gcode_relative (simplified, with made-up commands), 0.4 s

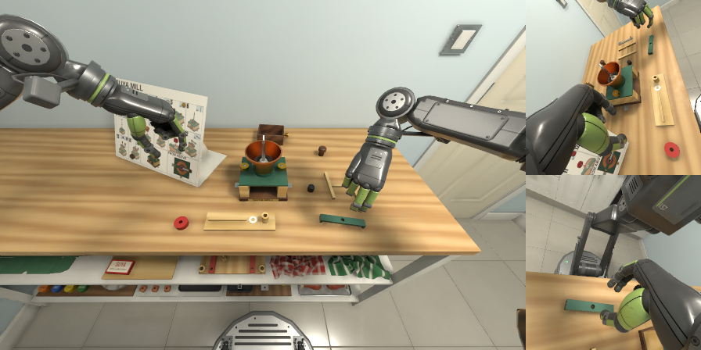R 386 -247 121, 0 0 -100, -87 50 0, 39, tips 15 20 124, 23 74 126, 6 74 125, -10 40 66, -21 39 59. L 430 211 244, 0 0 -100, -43 90 0, 22, tips 15 -21 125, 15 -73 126, 7 -43 74, -10 -40 66, -21 -39 59. Base. Head 0 46. Camera 103 0 498, 70 0 -72, 0 -100 0

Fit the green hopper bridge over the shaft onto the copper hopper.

T1 G91 G1 X-0.1 Y6.3 Z-25.5 A0.2 B0.1 C18.7 S39.4
T2 G91 G1 X-0.1 Y0.4 Z-0.1
